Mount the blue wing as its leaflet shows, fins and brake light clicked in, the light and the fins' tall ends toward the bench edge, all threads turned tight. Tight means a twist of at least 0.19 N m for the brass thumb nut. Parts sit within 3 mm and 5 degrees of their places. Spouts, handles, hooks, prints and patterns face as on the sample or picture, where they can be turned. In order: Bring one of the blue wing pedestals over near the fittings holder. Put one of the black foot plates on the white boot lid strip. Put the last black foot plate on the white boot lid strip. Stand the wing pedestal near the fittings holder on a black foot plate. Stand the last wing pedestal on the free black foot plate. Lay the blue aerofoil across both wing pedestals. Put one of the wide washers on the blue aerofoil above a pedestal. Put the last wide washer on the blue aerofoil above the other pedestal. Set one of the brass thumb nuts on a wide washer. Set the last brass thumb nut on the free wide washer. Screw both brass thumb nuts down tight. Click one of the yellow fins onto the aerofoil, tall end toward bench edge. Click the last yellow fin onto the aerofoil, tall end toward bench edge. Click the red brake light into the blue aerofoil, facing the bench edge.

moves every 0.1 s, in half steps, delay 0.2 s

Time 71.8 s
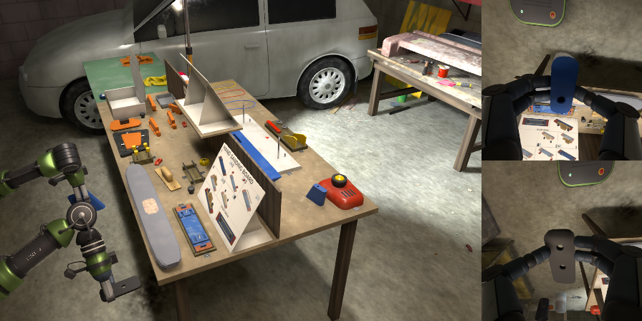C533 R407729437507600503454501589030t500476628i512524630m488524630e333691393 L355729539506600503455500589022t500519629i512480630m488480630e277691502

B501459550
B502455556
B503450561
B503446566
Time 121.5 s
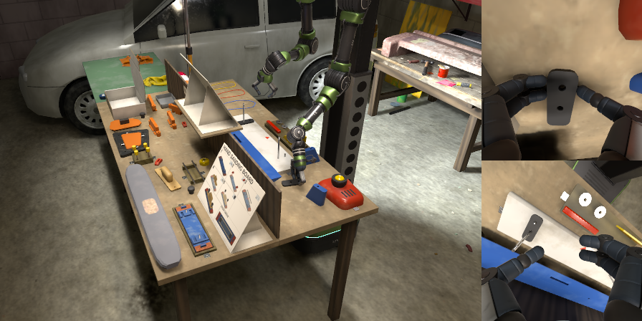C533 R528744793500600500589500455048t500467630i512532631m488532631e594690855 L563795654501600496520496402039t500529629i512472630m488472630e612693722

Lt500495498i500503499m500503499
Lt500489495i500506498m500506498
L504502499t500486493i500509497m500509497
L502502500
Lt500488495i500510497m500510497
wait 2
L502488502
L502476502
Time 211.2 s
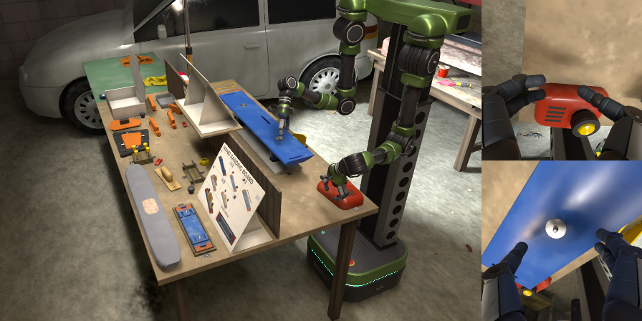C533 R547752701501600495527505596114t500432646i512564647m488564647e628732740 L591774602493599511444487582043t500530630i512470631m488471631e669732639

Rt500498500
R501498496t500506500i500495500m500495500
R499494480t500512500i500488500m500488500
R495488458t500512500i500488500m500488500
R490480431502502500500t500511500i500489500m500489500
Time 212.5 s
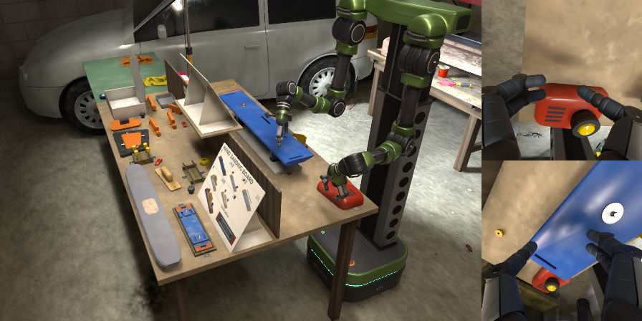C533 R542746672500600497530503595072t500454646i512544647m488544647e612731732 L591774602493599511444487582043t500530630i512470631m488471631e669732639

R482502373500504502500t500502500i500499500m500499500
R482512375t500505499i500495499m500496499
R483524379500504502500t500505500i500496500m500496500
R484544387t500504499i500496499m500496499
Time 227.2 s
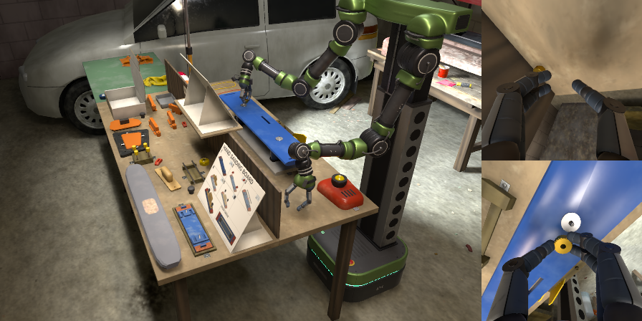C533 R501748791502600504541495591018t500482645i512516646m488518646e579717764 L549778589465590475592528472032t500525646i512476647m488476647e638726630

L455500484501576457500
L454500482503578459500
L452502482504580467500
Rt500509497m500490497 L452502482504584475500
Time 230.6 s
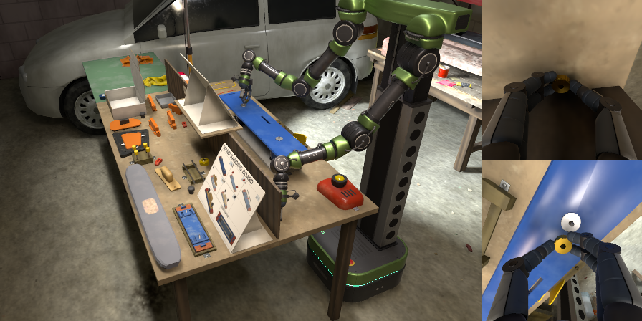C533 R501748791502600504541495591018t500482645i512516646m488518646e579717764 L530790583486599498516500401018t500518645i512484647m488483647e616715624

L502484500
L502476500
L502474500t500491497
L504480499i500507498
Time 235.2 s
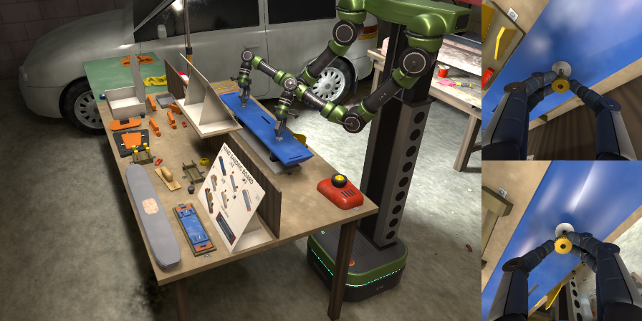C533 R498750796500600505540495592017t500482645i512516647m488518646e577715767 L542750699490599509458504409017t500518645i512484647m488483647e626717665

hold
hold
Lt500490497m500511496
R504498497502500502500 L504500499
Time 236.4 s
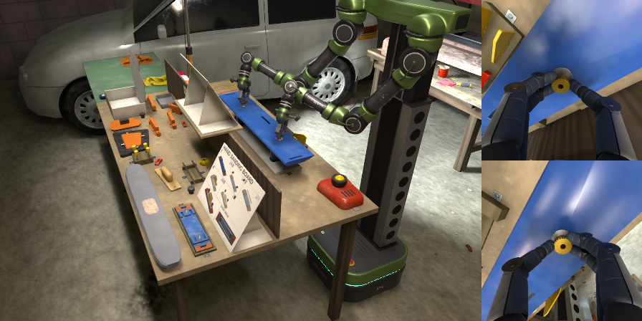C533 R498753798499600506540494592017t500482645i512516646m488518646e578716767 L542754699490599509459504409017t500518645i512485647m488484647e626718665

R502496500
hold
hold
hold
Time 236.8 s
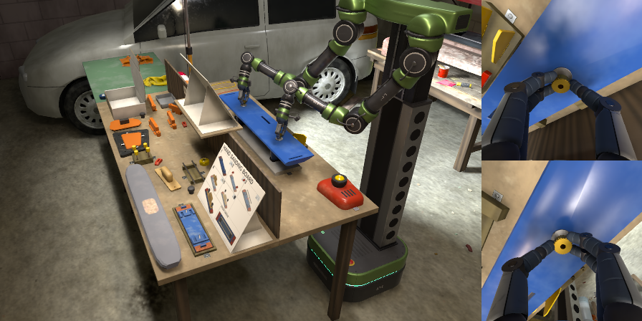C533 R498753798499600506540494592017t500482645i512516646m488518646e578715767 L542754699490599509459504409017t500518645i512485647m488484647e626718665

hold
hold
L502502500
L502506500
hold
L502498500
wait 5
R502498500500514500500 L504500497500514500500
R502500500500528500500 L504500497500530498500
R502500500500550502500 L504500497500550498500
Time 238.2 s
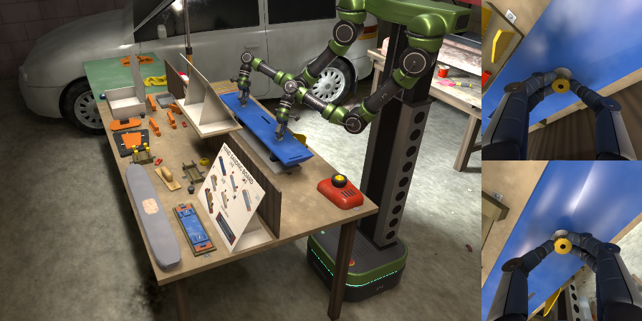C533 R498753798499600506540494592017t500482645i512516646m488518646e578715767 L542753699490599509459504409017t500518645i512485647m488484647e626718665

R502500502502566502500 L504500497500566498500
R502500502502578502500 L504500497500578500500
R502500502500582500500 L502500498500584500500
R502500502500586500500 L502500498500586500500
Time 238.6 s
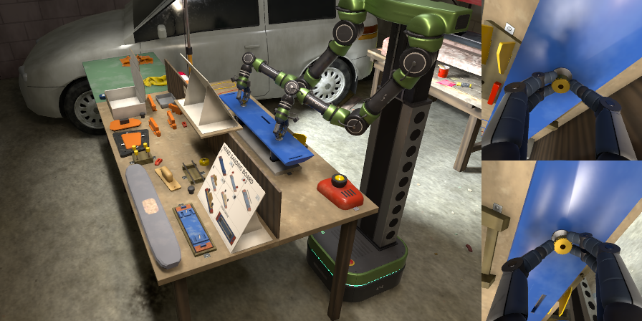C533 R498753798501600507559494581017t500482645i512516646m488518646e580717765 L542754698494599510440504420017t500518645i512485647m488484647e628719663

R502500502500586500500 L502500498500586500500
R502500502502584502500 L504502497500584502500
R502500500502580502500 L504500499500580502500
R502500500502566502500 L504500499500568502500i500507497m500510496
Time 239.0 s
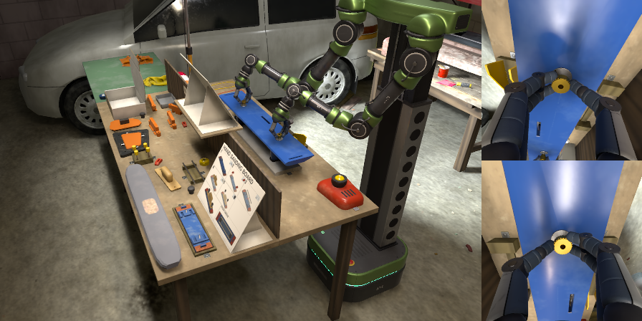C533 R498753798504600505589494546017t500482645i512516646m488518646e583720762 L542754698499599512411505455017t500518645i512485647m488484647e631722659

R502500500500552502500 L504502499500554500500
R502500500500532500500 L504502499500534500500
hold
hold
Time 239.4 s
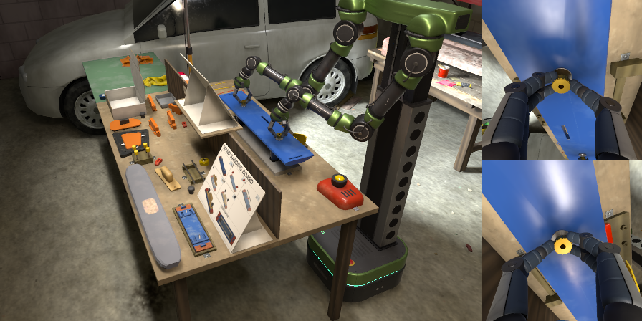C533 R498753799505600504599494508017t500482645i512516646m488518646e586722759 L542754699503599511400504493017t500519645i512485646m488484646e632723656

hold
hold
R502498500 L502498500500500500500
hold
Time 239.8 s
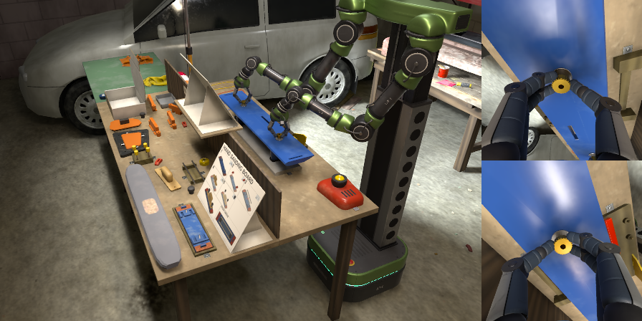C533 R498753799506600504600494501017t500482645i512516646m488518646e586722759 L542754699503599511400503501017t500518645i512485646m488484646e632723656

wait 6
Rt500508498i500494498m500490497 Li500506498
Rt500504499i500497499m500495498 Lt500495498i500503499m500504498
Rt500499500i500501500m500501500 L504500497t500501500i500499500m500499500
R502500500t500498500i500502500m500502500 Lt500502500i500498500m500498500
Rt500497500i500503500m500502500 L506500497t500503500i500497500m500498500
Rt500496500i500503500m500503500 Lt500504500i500496500m500496500
Ri500503500m500503500 Lt500505500i500493500m500494500
Ri500503500 Lt500505500
Rt500498500i500504500 Lt500502500
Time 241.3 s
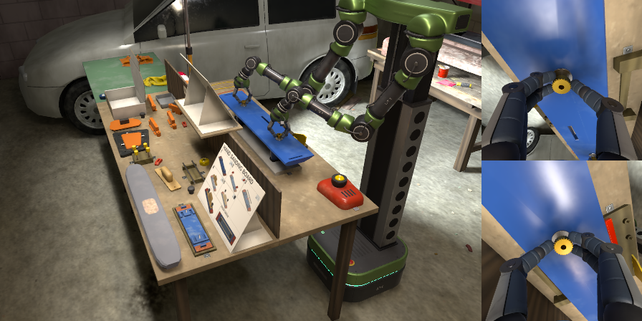C533 R498754799506600504600494501024t500479645i512519646m488521646e586722759 L542754698504599511400504501023t500522645i512482647m488481647e632723656

hold
Lt500499500
Rm500501500
hold
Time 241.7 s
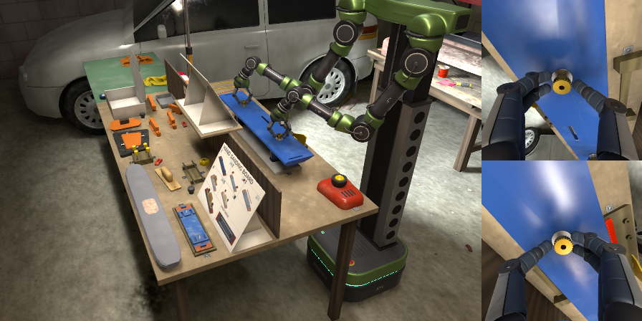C533 R498754799506600504600494501030t500476645i512523646m488523646e586722759 L542754698504599511400504501032t500526645i512476647m488476647e632723656

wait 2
R508496499497500505500t500499500 L508498501492500501500
R518494497494500511500 L515494504481500505500
R525494506492500512500 L522492510477500508500
R527494518493500509500 L524494522
R529496525 L529496527
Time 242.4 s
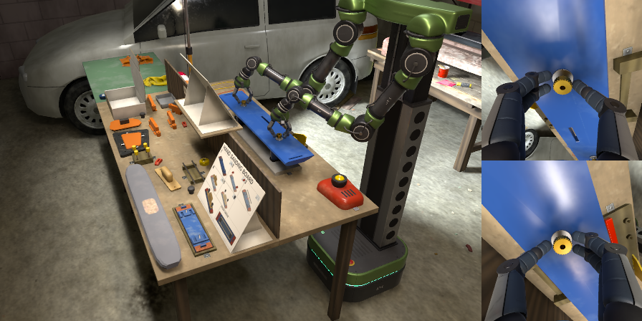C533 R498753799504600503600496501031t500475645i512524646m488524646e587722759 L543754698503600507400503501032t500525645i512476647m488476647e633723657

R531496525t500502500 L531498527
R536498518t500504500 L536500518t500494499
R540498507t500505500 L540500507t500492499
R539498493t500506499 L541500491t500491498
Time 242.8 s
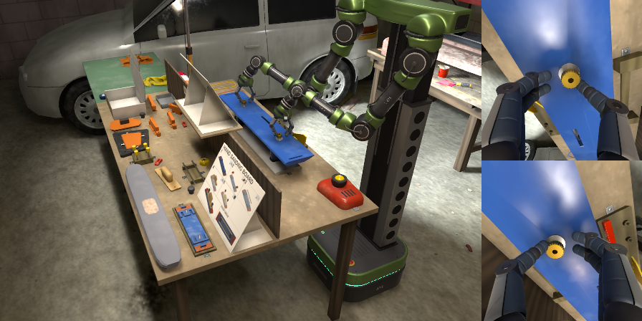C533 R502753802500600500600500502035t500471646i512524646m488524646e590724759 L546753702500600500400500500037t500531646i512476647m488476647e635723659

R537498479t500506499 L537500477t500491498
R527498467t500506499 L528500465t500492498
R515498459 L517500456
R501498457 L503502457
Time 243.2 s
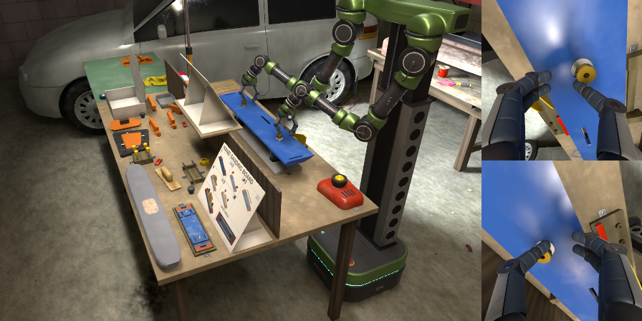C533 R507753803500600500600500501032t500475646i512524646m488524646e594725758 L551753703500600500400500501031t500524645i512476647m488476647e638725658

R489500461t500498500 L489502461t500502501
R480502469t500497501 L481500473t500504501
R474500480t500495501 L475500482t500505501
R470500491t500493502 L470500493t500505501
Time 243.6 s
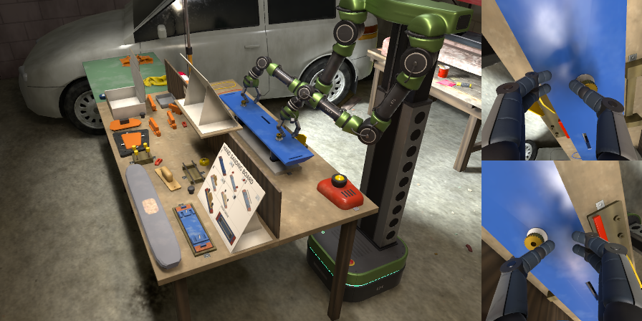C533 R509753796500600500600500501026t500481644i512524646m488524646e596726755 L553753696500600500400500501026t500520644i512476647m488476647e640726655

R466500504t500492502 L468500505t500507501
R469500518t500490502 L471500517t500507502
R473500531t500489502 L477500528t500507502
R485500543t500489502 L488498539
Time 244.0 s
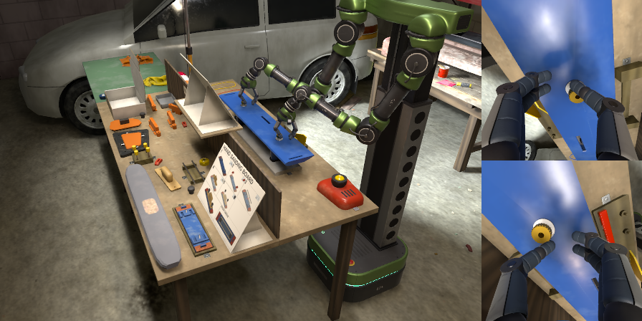C533 R505753794500600499600500502025t500481644i512524646m488524646e593726755 L549753694500600500400500500028t500522645i512476647m488476647e638725655

R500500547 L502498544
R515498540 L515498542
R525496528t500502500 L528498532t500497499
R531494515t500505499 L534498519t500495499
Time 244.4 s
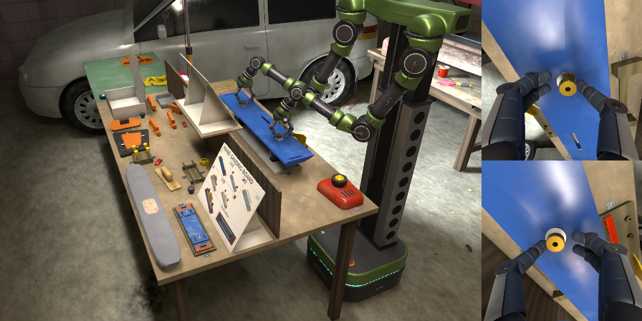C533 R501753799500600500600500502038t500469646i512524646m488524646e590724758 L545753699500600500400500500037t500530647i512476647m488476647e634723658

R535496504t500506499 L538498506500500500500t500494498
R535498492t500506499 L537500492t500492498
R533498482t500507499 L535500480t500491498
R527498469t500507499 L531500466t500490498
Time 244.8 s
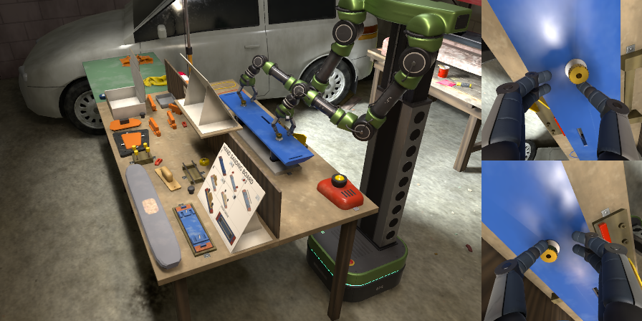C533 R505753803500600500600500501037t500470646i512524646m488524646e592724759 L549753704500600500400500501039t500532647i512476647m488476647e636724659

R517496458t500505499 L520500454t500491498
R504496455 L505500448
R491500457 L491500457
R478502469t500498500 L481500471t500502501
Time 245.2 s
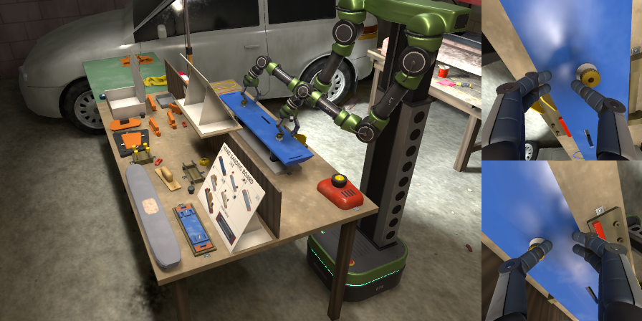C533 R509753801500600500600500501028t500478645i512524646m488524646e596726757 L553753701500600500400500501028t500521644i512476647m488476647e640726656

R471502483t500497500 L473500482t500504501
R469500495t500495501 L473500495t500504501
R468498505t500493502 L473498507t500504501
R473498519t500491502 L473498519t500505501
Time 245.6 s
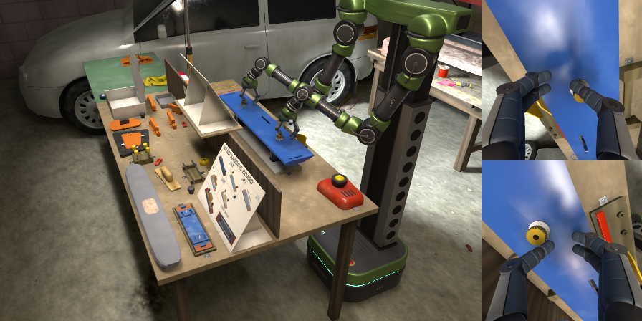C533 R507753794500600500600500502026t500481644i512524646m488524646e595726755 L550753694500600500400500500028t500521645i512476647m488476647e639726655

R475498531t500491502 L477498528t500505501
R484498535t500491502 L485498531t500506501
Rt500495501 L493498530
Lt500501501
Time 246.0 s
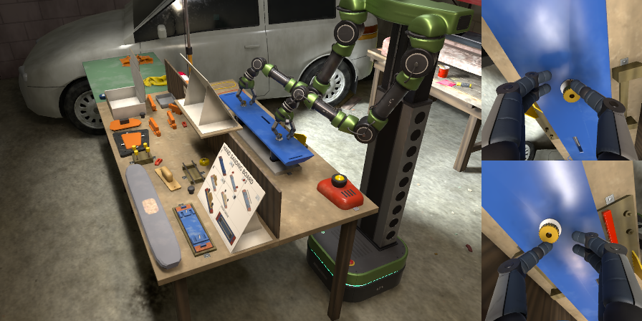C533 R502753794500600500600500502032t500475645i512524646m488524646e591725756 L546753695500600499400500500030t500524645i512476647m488476647e636724656

Rt500501500
Rt500503500 Lt500497500
R503496495t500504500 Lt500495499
R502496500t500505499 L506500499t500494499
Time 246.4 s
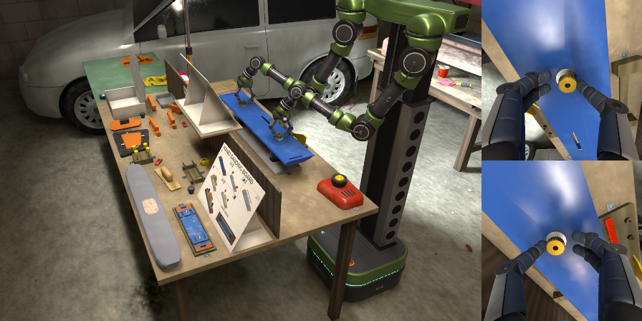C533 R501754799500600499600500501037t500469646i512524646m488524646e590724758 L545753699500600499400500500037t500530647i512476647m488476647e634723658

R508496509t500506499 L510500510t500493499
R513496516t500507499 L518500519t500493499
R524494520t500507499 L526498524502500502500t500492498
R532496521t500508498 L534500522t500491498
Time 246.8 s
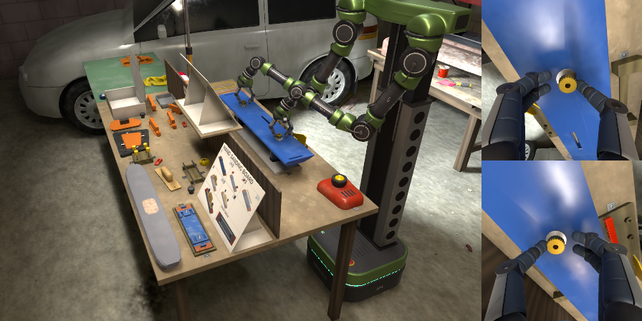C533 R501753799500600500600500501036t500470646i512524646m488524646e590724758 L545753699500600500400500500036t500530647i512476647m488476647e634723658

R539496514t500510498 L541500513t500489497
R543496501 L543500503t500487497
R542496483t500513497 L542500485t500487497
R535496468t500512497 L535498470t500488497
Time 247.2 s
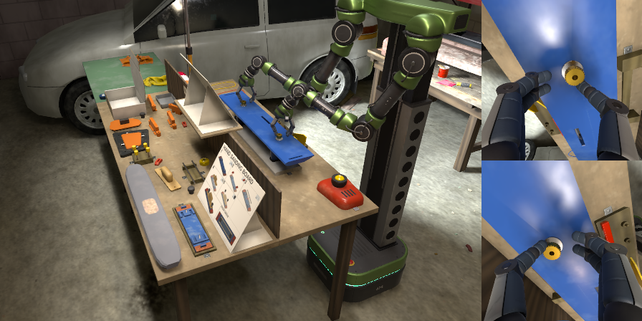C533 R503753802500600500600500501037t500469647i512524646m488524646e592724759 L547753703499600501400499500038t500531647i512476647m488476647e636724658

R521498458t500506498 L522500462t500497499
R505500459t500501500 L510500462t500503501
R494502465t500495501 L496502466t500506502
R483500472500500500500t500494501 L489500471t500506502
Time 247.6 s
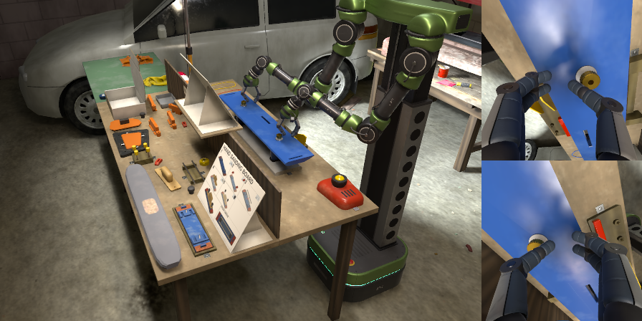C533 R509753799500600500600500501025t500482644i512524646m488524646e596726756 L553753700499600501400499500025t500518643i512476647m488476647e641726656

R476498480t500494501 L480498477
R471498487 L475498482t500505501
R469498499t500494502 L468498493t500506501
R470500513t500494502 L469500507t500506501
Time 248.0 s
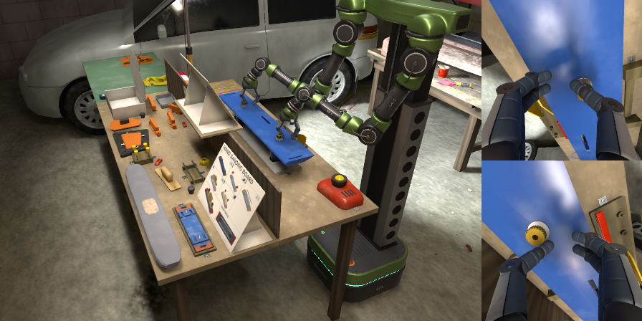C533 R507753794500600500600500501027t500479644i512524646m488524646e596726754 L552754695499600501400499500028t500521645i512476647m488476647e641726654

R476500526t500494502 L473500521t500506501
R486500537 L481498532t500505501
R499498541 L493498540
R511498541 L505498542
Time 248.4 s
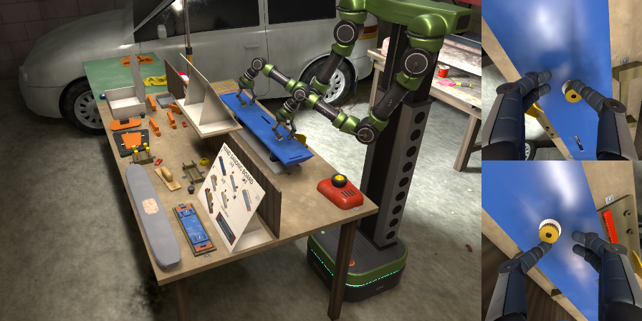C533 R502753794500600500600500502032t500475646i512524646m488524646e592725756 L547754694500600501400500500031t500525645i512476647m488476647e637725655

R524498534t500502499 L519498539t500498500
R534498522t500504499 L527498530t500496499
R540498509t500506498 L536500518t500493499
R542498495t500508498 L539500505t500491498
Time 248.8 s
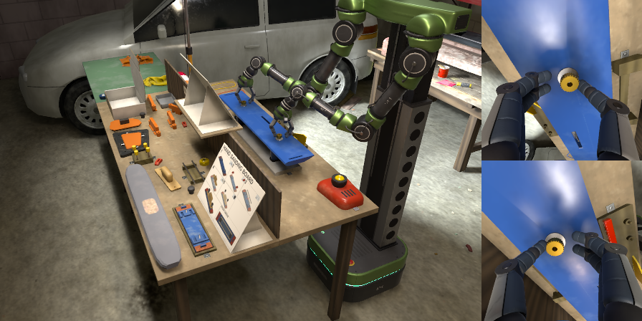C533 R502754801500600500600500502038t500469647i512524646m488524646e590724759 L545754700499600501400499500039t500532647i512476647m488476647e635724658

R539498479t500510498 L541500489t500490498
R533498466t500512498 L536500475t500488498
R522498452t500511498 L528500463t500489498
R509498444t500509498 L516500455t500494499
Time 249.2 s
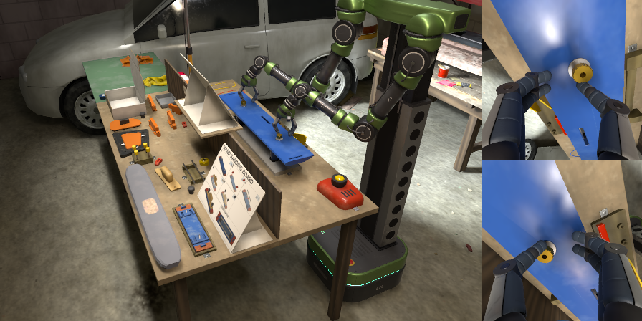C533 R507754803500600500600500500037t500469646i512524646m488524646e594725758 L550754704499600501400499501037t500530646i512476647m488476647e638725658

R492498453 L502500455
R480500469t500499500 L490500465t500503501
R473502484t500496501 L480500477t500504501
R471500497t500495501 L473498486t500504501
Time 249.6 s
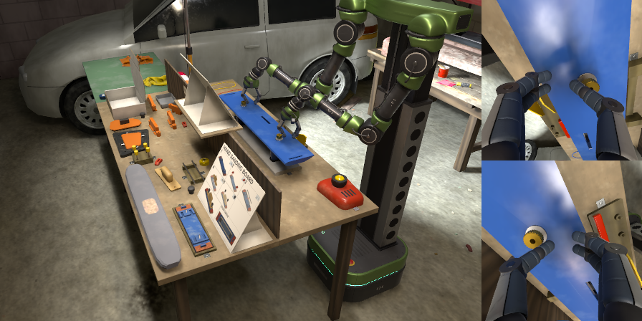C533 R509753795500600500600500501026t500480644i512524646m488524646e597727754 L554754697499600501400499500027t500521645i512476647m488476647e642727654

R471498509 L473498495
R474498517t500496501 L472498503t500504501
R480498528t500496501 L479498506500500500500
R488498539t500496501 Lt500505501
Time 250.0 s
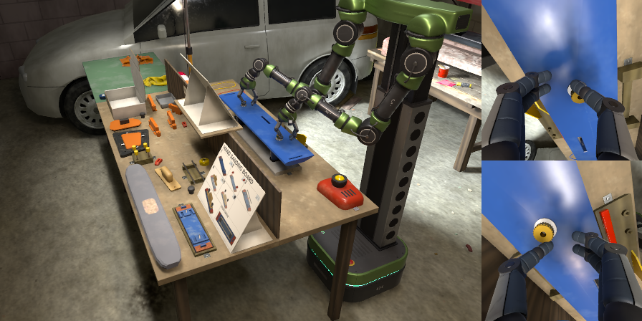C533 R504754793500600500600500501028t500478644i512524646m488524646e594726755 L550754694500600501400500500029t500522645i512476647m488476647e639726654

R504500544t500498501
R517500542
R529500529t500503500 Lt500503500
R538498518t500505499
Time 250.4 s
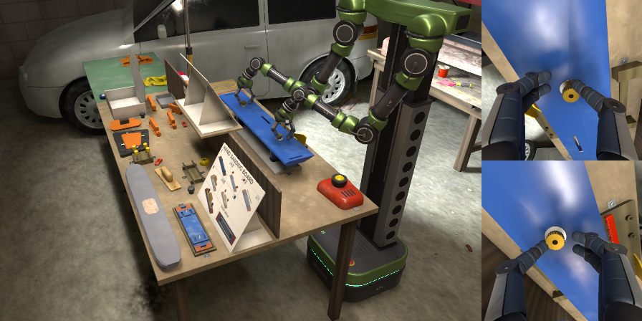C533 R501754798500600500600500502035t500471646i512524646m488524646e590724758 L546754694500600501400500500032t500525646i512476647m488476647e637725655

R541498503t500507499
R541500489t500510498 Lt500499500
R536500473t500512498
R530500460t500514497 Lt500498500
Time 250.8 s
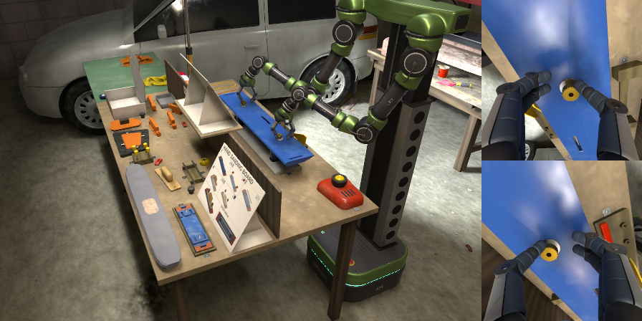C533 R505754803500600500600500501040t500467647i512524646m488524646e592725759 L546754695500600500400500500034t500528646i512476647m488476647e637725655

R518500450t500512497 Lt500497499
R506500442t500510497 Lt500496499
R500498464t500502499 Lt500495499
Rt500497501 Lt500495499
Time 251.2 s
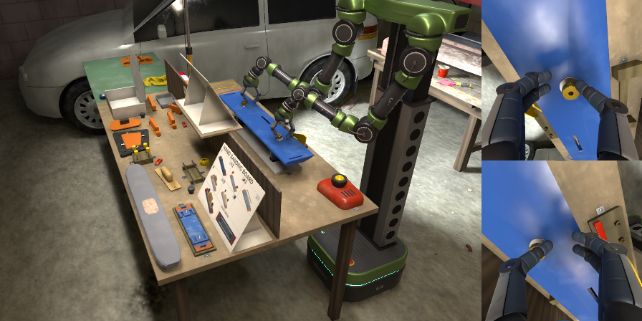C533 R509754800500600500600500499026t500480644i512524646m488524646e596726756 L546754695500600500400500500036t500529646i512476647m488476647e637725655

Rt500494502
Rt500493502
Lt500497500
Rt500495501
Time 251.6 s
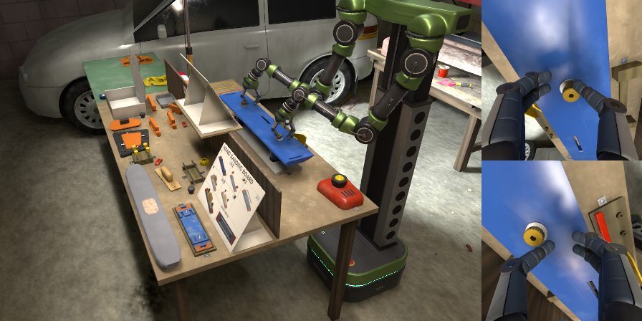C533 R508754795500600500600500501027t500480644i512524646m488524646e597727754 L546754694500600500400500500032t500525645i512476647m488476647e637725655

R500498498t500495501 L503498504
R495498495t500495501 L499500508
R491498493t500494501 L498500513
R488498492 L497498517t500498499
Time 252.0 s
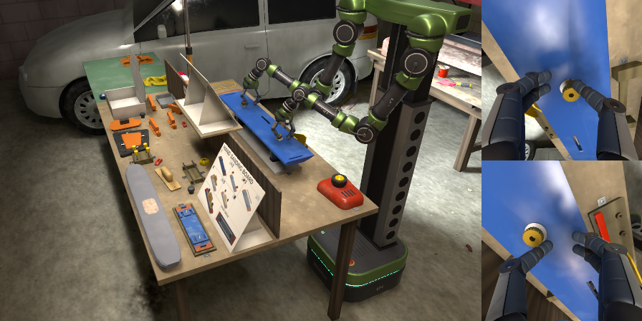C533 R509754795500600500600500501029t500478645i512524646m488524646e597727754 L546754694500600500400500500032t500525646i512476647m488476647e637725655

R488498492t500494501 L497498519
R489498494 L498498523
R489498498t500496501 L502498524
R490498502t500498501 L506498523
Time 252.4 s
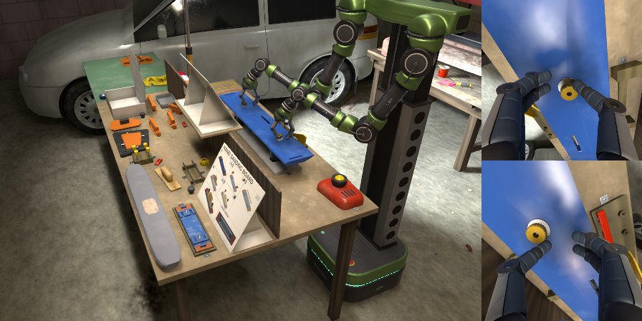C533 R507754793500600500600500502031t500475645i512524646m488524646e596727754 L545754695500600500400500499032t500526646i512476647m488476647e636724656

R490498502 L510498521
R490496502t500501500 L511498516t500493499
R490496502 L513500514t500491498
R491496506t500502500 L515500514t500490498
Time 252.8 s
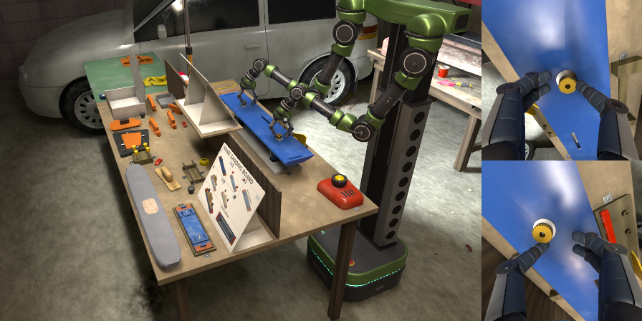C533 R505754793500600500600500501035t500471646i512524646m488524646e594726755 L545754699500600500400500500036t500529646i512476647m488476647e635724658

R492498510 L518500513t500489498
R494498511t500502500 L520500511t500488497
R494498513 L522500508t500487497
R496496515 L521500506t500486497
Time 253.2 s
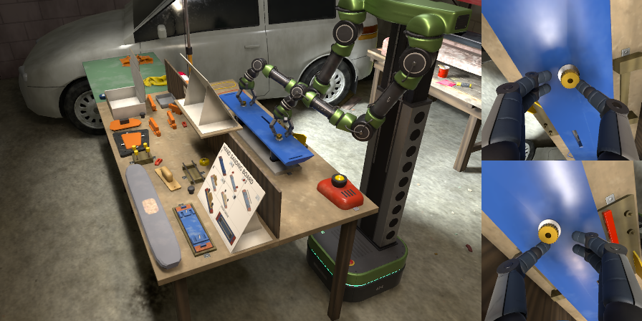C533 R503754794500600500600500501033t500474646i512524646m488524646e593725755 L545754701499600501400499500037t500530646i512476647m488476647e635723658

R499496516 L523500502t500485496
R503498516t500502499 L524500496t500485496
R505498517 L523500492t500487497
R507498517t500504498 L521500490
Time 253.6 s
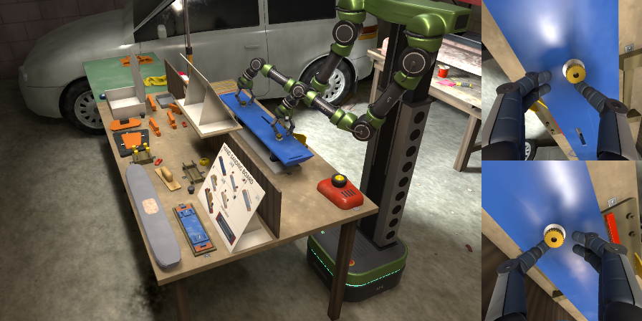C533 R501754796500600500600500502034t500473646i512524646m488524646e591725757 L547754704499600501400499501033t500527646i512476647m488476647e636724659

R507498517t500506498 L519500491t500496499
R509498515 L517500491t500501500
R511498514t500508498 L515498491t500504501
R515498514t500509498 L515498491t500508502
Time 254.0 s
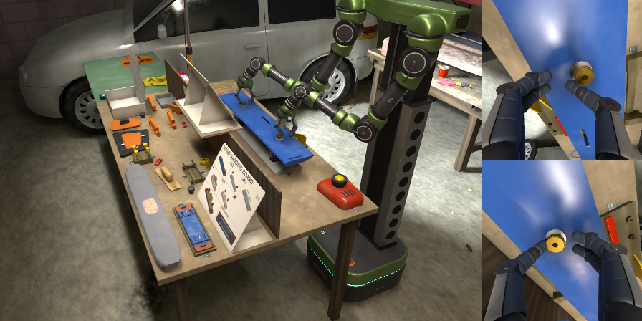C533 R501754798500600500600500502036t500470646i512524646m488524646e590724758 L550754703500600501400500500021t500514643i512476647m488476647e638725658

R517498513 L514498489t500509502
R518498511t500510498 L514498485t500509502
R521498506t500511498 L509500482t500509502
R521498502t500512498 L507500481t500508502
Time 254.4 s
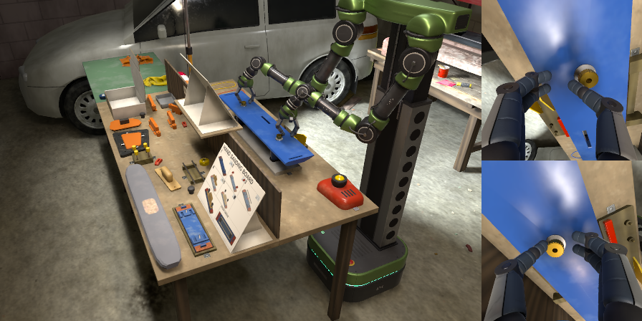C533 R501754801500600500600500501036t500471646i512524646m488524646e590724759 L552754702500600501400500500026t500519644i512476647m488476647e640725657

R522500498 L504500479
R522500496t500511498 L502500477t500508502
R519500495t500509498 L500502478t500508502
R517498493t500504499 L498502478t500508502
